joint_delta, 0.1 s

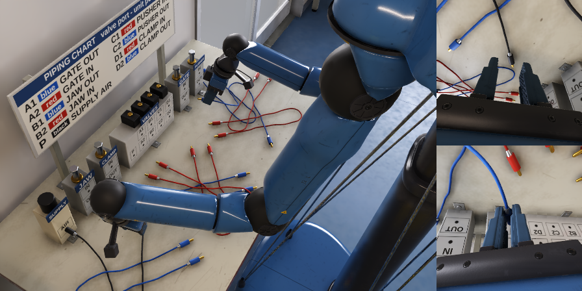R joints -6 4 97 4 -83 -14, 529 -151 95, 31 11 -94, -34 94 0, 12. L joints 28 8 93 17 -106 -104, 452 347 98, 6 -28 -96, 98 19 1, 34. Torso joints 715. Base. Camera 42 733 1030, 29 -59 -76, -87 -49 4

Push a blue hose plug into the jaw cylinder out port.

R481542413440556675495 L471467542451454316500 B500500500
